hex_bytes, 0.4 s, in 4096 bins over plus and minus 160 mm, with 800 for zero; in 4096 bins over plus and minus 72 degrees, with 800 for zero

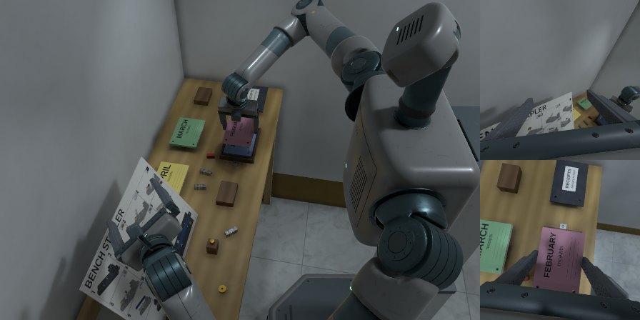R -6 1106 1136, 5 96 28, 98 0 -19, 104. L -254 817 585, -45 30 84, 73 -43 53, 128. Base. Camera 1203, -1 75 66, 100 1 0

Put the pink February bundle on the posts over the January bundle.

80F80580F800800800380800800800800800800000800800800
